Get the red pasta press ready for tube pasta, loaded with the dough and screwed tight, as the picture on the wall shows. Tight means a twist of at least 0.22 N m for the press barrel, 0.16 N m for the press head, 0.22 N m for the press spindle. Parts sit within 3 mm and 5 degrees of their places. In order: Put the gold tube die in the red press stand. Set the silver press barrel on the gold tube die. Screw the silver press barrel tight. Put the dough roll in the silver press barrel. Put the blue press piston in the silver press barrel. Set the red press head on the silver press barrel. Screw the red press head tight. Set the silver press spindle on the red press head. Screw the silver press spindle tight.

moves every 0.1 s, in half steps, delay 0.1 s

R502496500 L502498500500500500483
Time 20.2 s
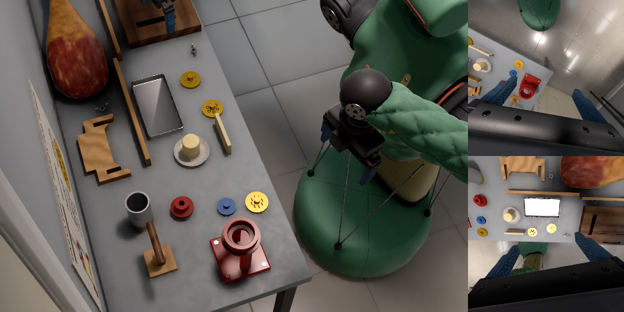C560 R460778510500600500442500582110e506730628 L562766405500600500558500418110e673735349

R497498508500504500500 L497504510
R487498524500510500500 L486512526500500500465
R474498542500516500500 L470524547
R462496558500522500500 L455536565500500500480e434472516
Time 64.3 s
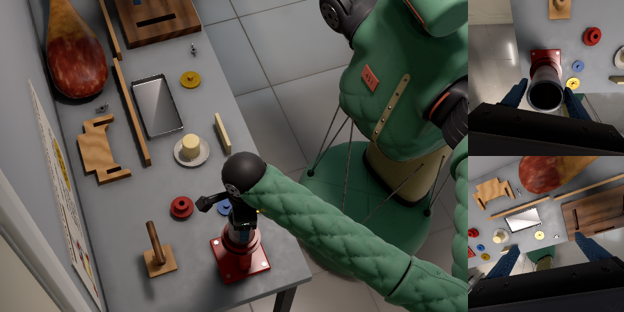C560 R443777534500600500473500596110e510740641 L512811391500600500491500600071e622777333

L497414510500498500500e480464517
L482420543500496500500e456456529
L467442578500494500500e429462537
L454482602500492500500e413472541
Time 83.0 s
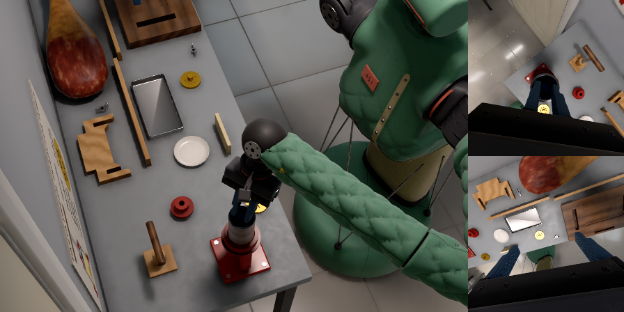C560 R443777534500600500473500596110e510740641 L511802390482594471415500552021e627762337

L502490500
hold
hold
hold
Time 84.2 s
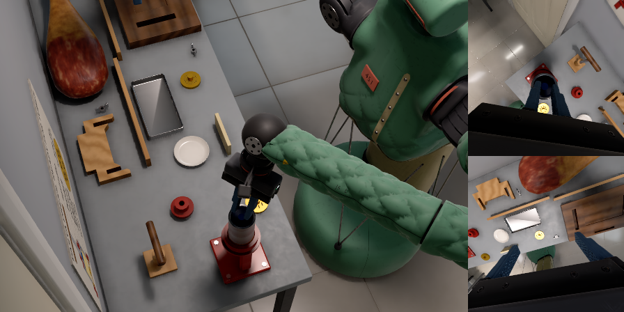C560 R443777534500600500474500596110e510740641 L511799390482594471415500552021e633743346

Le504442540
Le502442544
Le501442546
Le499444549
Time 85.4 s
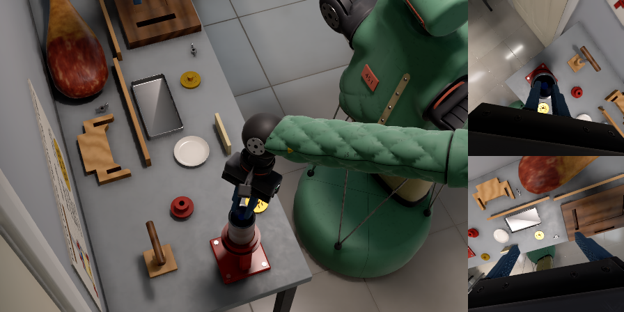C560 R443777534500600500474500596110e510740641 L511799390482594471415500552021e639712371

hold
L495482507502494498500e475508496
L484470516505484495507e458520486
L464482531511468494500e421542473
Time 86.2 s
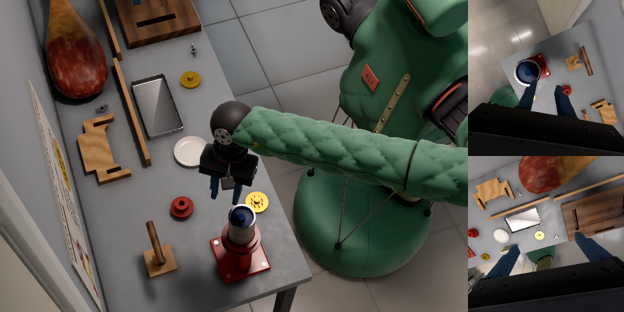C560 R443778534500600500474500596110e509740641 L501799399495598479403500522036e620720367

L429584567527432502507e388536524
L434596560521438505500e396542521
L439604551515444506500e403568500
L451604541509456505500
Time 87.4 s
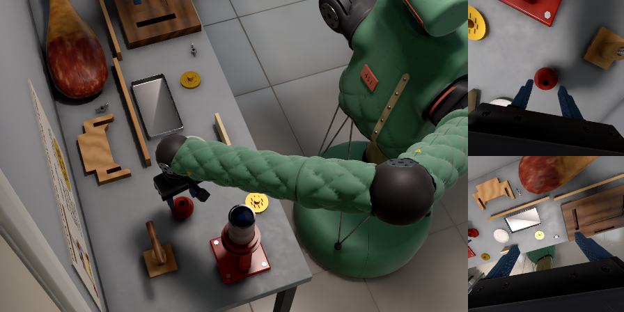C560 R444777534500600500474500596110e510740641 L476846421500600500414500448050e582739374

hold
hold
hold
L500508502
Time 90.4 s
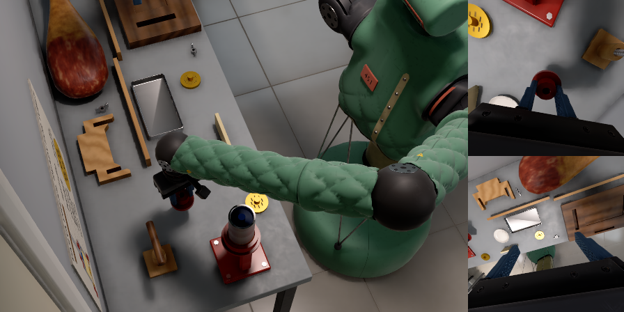C560 R444777534500600500473500596110e510739641 L476840421500600500416500445034e583740372

L538380468500474500500e555454500
L549382463500468500500e561452501
L558388455500460500500e568476478
L563396448500456500500e568488470
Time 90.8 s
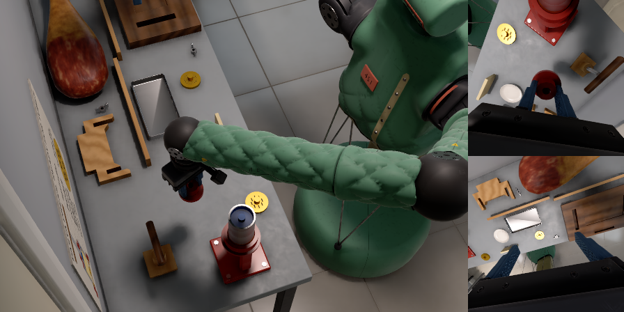C560 R444777534500600500473500596110e510740641 L484816414499600500428500430034e597728372

L570408439500450498500e573482475
L576412436500446498500e577486475
L576430440500446498500e572502467
L572446441500448500500
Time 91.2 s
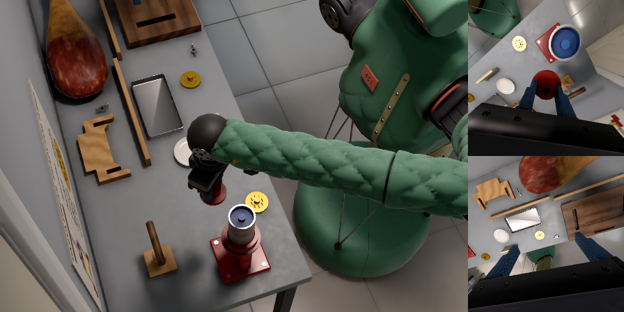C560 R444777534500600500473500596110e510740641 L498798402500600500457500409034e616724366

L559466449500456500500e551510472
L551480458500464500500e538522468
L538498468500474498500e520524473
L527510478500482498500
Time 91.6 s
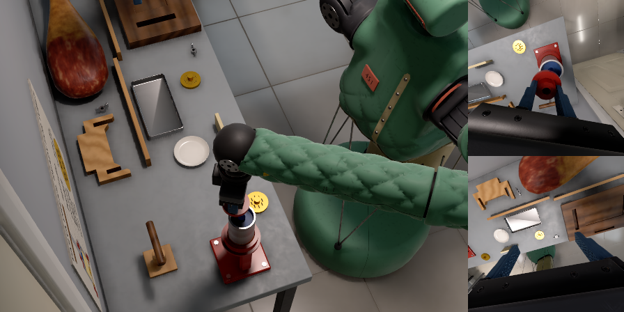C560 R444777534500600500474500596110e510740641 L509792393499600500485500401034e630725359

L516516488500488500500
L510516497
hold
L504500499
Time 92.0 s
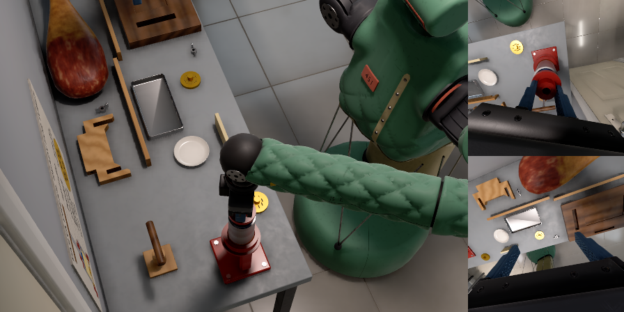C560 R443777534500600500474500596110e510740641 L511796390500600500492500400034e633728356

hold
hold
L502504502
L504510501
L504512501
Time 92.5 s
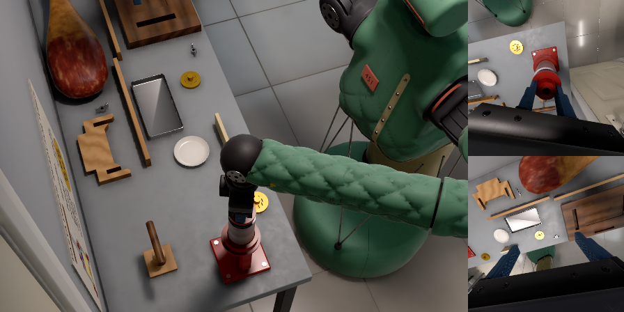C560 R444777534500600500473500596110e510740641 L511797391500600500492500400034e633728356

L504508499
L502506500
L504504499
L504502499
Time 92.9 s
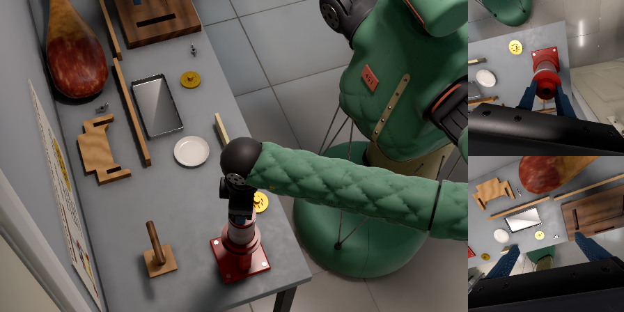C560 R443777534500600500473500596110e510740641 L511799391500600500492500400034e633729355

L504500499
hold
hold
L504500499500544500500e482518490
L504500499500590500500
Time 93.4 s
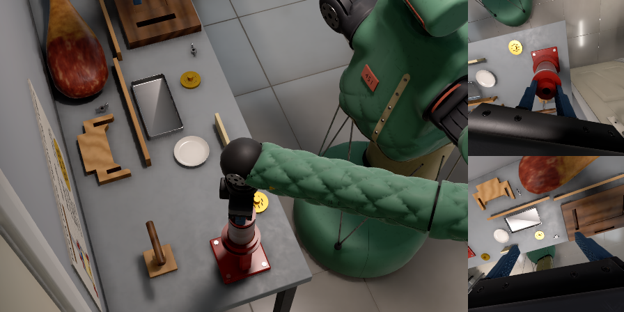C560 R443777534500600500473500596110e510740641 L512799391500600500490500400034e633729355

L504500499500612500500e479548469
L504500499500612500500
L504500499500614500500e480546473
L504500499500614500500
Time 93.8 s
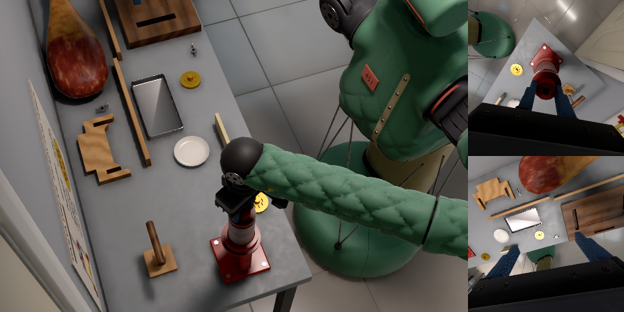C560 R444777534500600500474500596110e510740641 L512799391500600500424500435034e632737349

L504500499500614500500e480546477
L504500499500614500500e481544479
L504500497500614500500e481542481
L504500497500612500500e481542481
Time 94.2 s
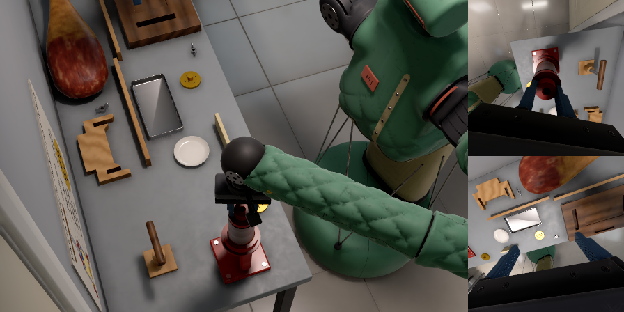C560 R444777534500600500473500596110e510740641 L512799391500600500400500510034e630746344

L504500497500614500500
L504500497500616500500e479542483
L502500498500612500500
L502500498500614500500e480538487
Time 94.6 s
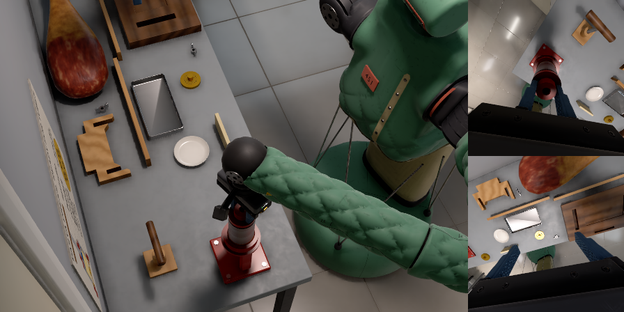C560 R443777534500600500473500596110e510740641 L512799391500600500437500578034e628754340

L502500498500614500500e480538487
L502500498500606500500
L502500498500568500500e483524494
L502500500500530500500
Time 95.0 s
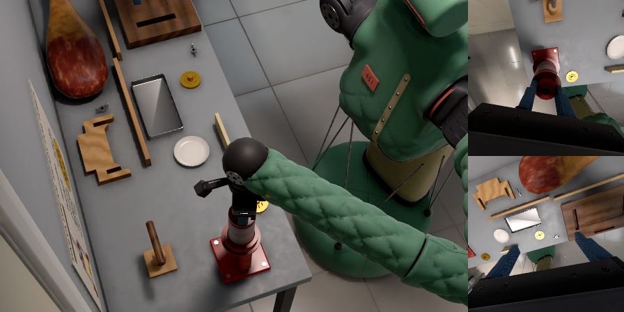C560 R443777534500600500473500596110e509740641 L512800391500600500508500600034e626761338

hold
hold
L504496499
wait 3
L502498500500500500514
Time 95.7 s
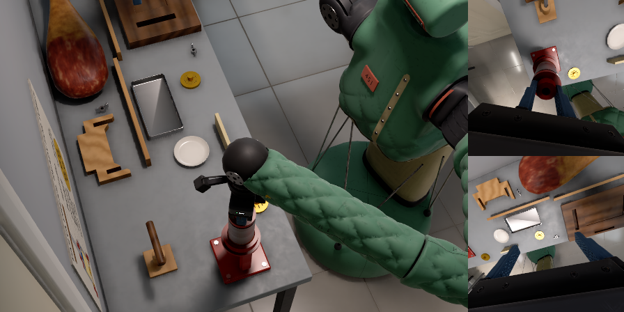C560 R443777534500600500474500596110e510740641 L512800390500600500514500599034e626761337

hold
hold
hold
L504498499500496500500
L504498499500462500500
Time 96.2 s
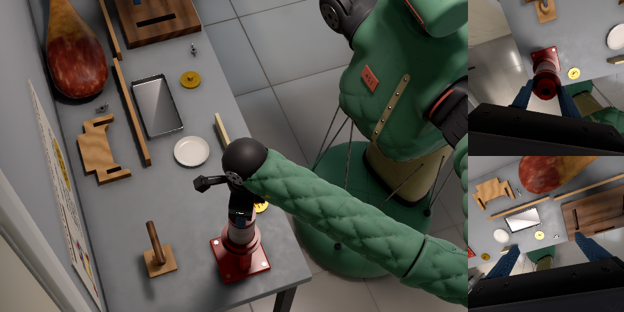C560 R443777534500600500474500596110e510740641 L512800391500600500514500599048e626761337

L502498500500418500500e496480511
L502498500500390500500e498468514
L502498500500384500500e500466516
L502498500500380500500
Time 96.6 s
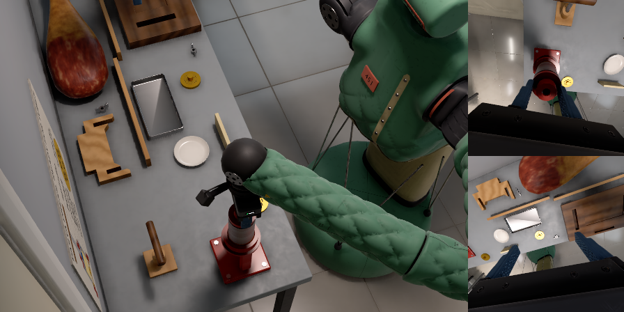C560 R444777534500600500473500596110e510740641 L512800390500600500468500595048e627757339

L502498500500382500500e498468516
L502498500500382500500e501460520
L504496499498382500500
L504496499498380500500e499464522
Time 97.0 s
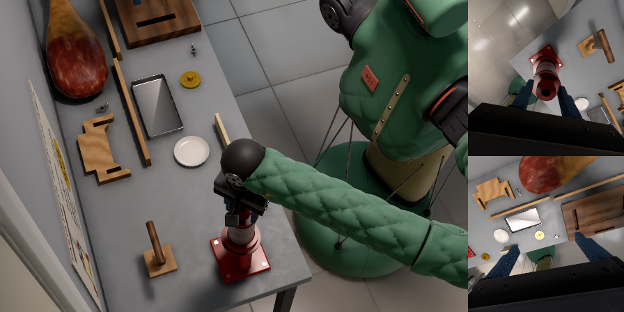C560 R443777534500600500473500596110e510740641 L512800391500600500407500538048e629749342

L502496500500378500500e499460524
L502496500500376500500e498456527
L502496500500376500500e496456529
L504496499500376500500e496456531
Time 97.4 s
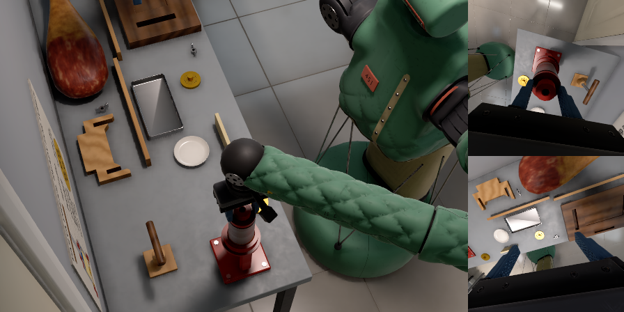C560 R443777534500600500474500596110e510740641 L512800391500600500411500454048e631741347

L504496499500376500500e497456533
L504496499500376500500e495452537
L502496500498376500500
L502496500498378500500e492450544
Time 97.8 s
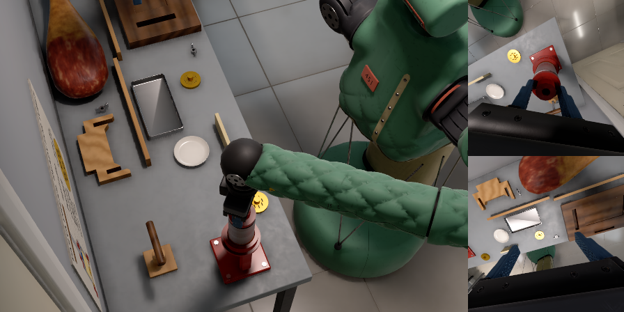C560 R443777534500600500474500596110e510740641 L512799391500600500479500402048e633731354

L502498500500378500500e491448550
L504496499500376502500e490444556
L504496499500378500500e488446556
L504496499500378500500e485444563
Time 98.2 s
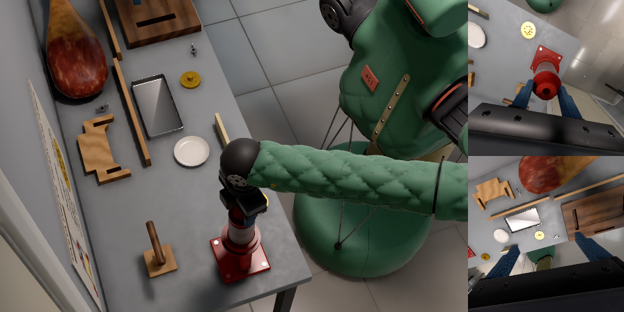C560 R443778534500600500474500596110e510740641 L512800391500600500561500421048e634719364

L502498500500378500500
L502496500498376500500e478446574
L502496500498376500500e474444583
L504494499500392500500e478462560
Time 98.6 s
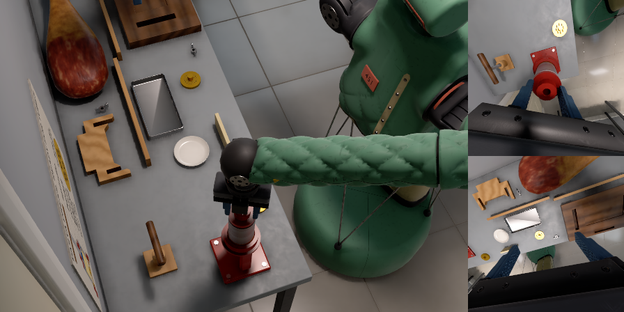C560 R443777534500600500474500596110e510740641 L512799391500600500600500497048e633707378

L504496499500416502500e484494514
L503498495500448500500e489516481
L503500495500470500500e486520476
L504498497500486500460
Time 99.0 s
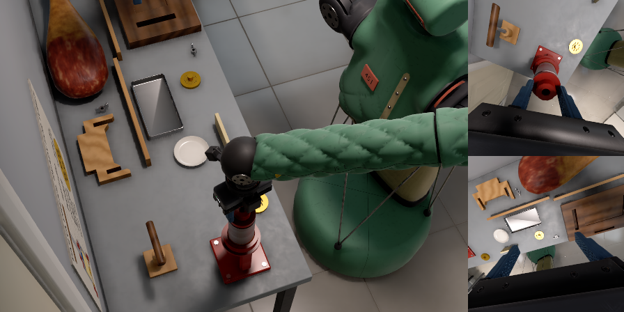C560 R443777534500600500474500596110e510740641 L512799391500600500583500555048e632703384

L503498504500496500460
L503496504500500500460
L498496500500500502490
L500496500500500502490
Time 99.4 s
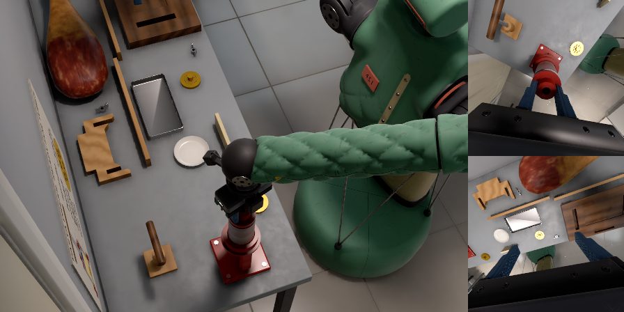C560 R444777534500600500473500596110e510740641 L512799390501600500580499561034e632704383

L500496500500502502490
hold
hold
hold
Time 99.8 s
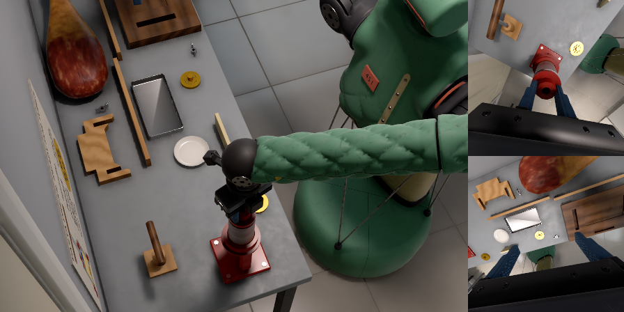C560 R444777534500600500473500596110e509740641 L512799390501600500580499560034e633704382

hold
L498496502500548502500
L498496502500596502500e492554432
L498496502500620502500
L500496502502624502500e489566427
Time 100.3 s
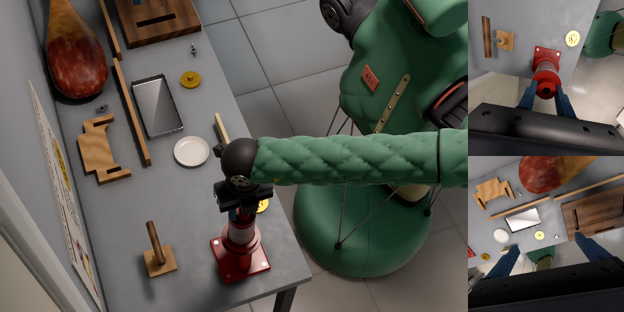C560 R443777534500600500473500596110e509740641 L512799390501600499597499523034e633709376

L500496502502624502500
L501496504502622500500e485564440
L502496502502622500500e484564444
L502496502502622500500e483560450
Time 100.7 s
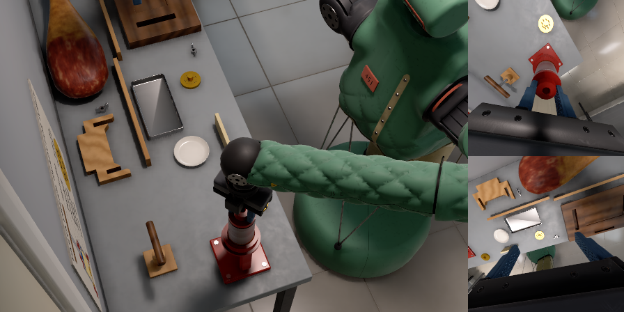C560 R443777534500600500474500596110e510740641 L512799390500600499581499441034e634721363

L502496502502622500500e481560452
L504496501502624500500e480560456
L504496501502624500500e478558461
L504496499502622500500
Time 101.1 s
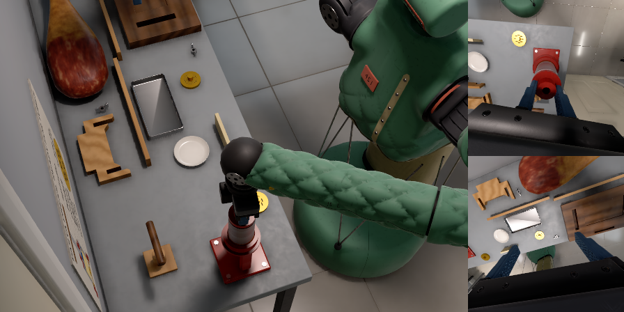C560 R443777534500600500474500596110e510740641 L512799391500600499508499400034e633732353

L504496499502620500500e477554469
L504496499502620498500
L504496497500620498500e476546475
L504496497500622500500e476544477
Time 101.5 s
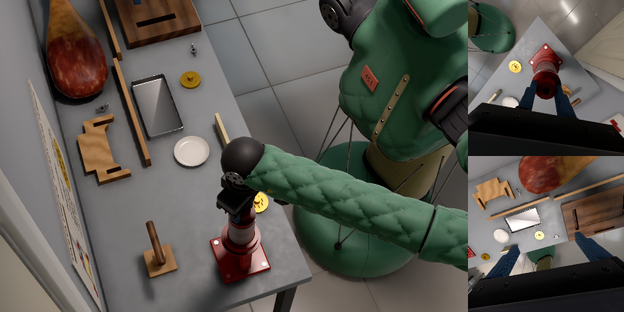C560 R444777534500600500474500596110e510740641 L512799391500600500429500429034e631742346

L504496497500620500500
L503496495500622500500e477546481
L501496496500622500500e476540485
L501496496500620500500
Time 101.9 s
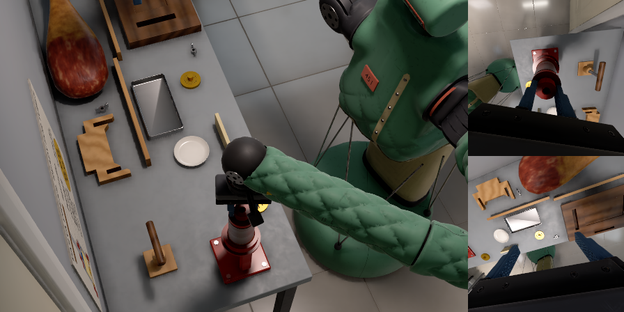C560 R444777534500600500473500596110e510740641 L512799391500600500400500508034e629751341

L499496496500620500500e476540487
L499496496500620500500
L499496496500618500500e477534491
L499496496500612500500
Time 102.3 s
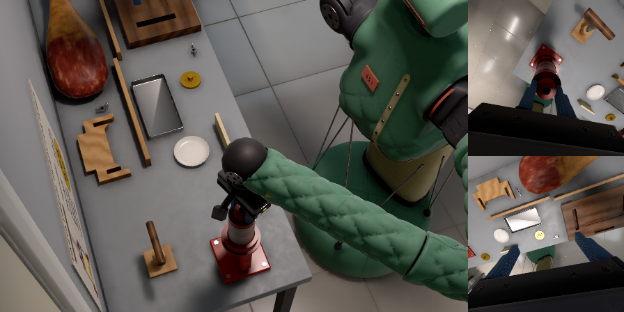C560 R444777534500600500473500596110e510740641 L512800391500600500440500580034e627759338

L497496496500574500500
hold
hold
hold
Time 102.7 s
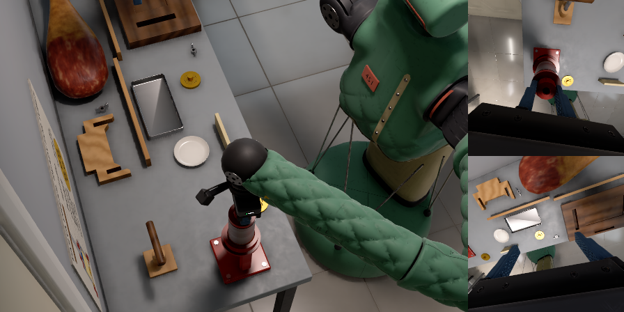C560 R444777534500600500473500596110e510740641 L512800391501600500480500598034e625764337

L502498500500500500500
hold
hold
L502498500
L504498499500500500500
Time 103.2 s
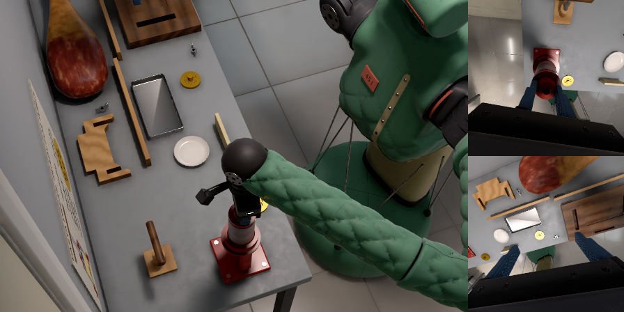C560 R443777534500600500474500596110e510740641 L512800391501600500480500598034e625764337

hold
hold
hold
L504498499500500500514
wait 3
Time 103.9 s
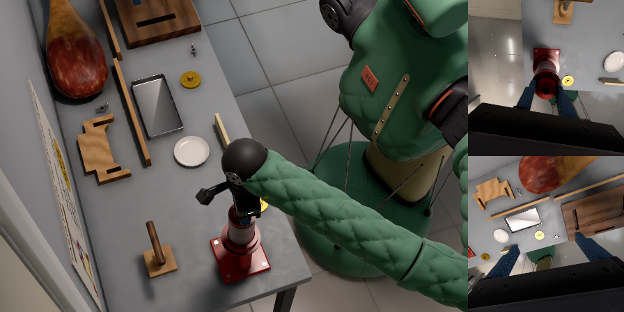C560 R443777534500600500474500596110e510740641 L512800391501600500480500598048e625764337

L502496500500488500500
L500496500500450502500
L498496498498412502500e496478511
L500496498498392500500e498468514
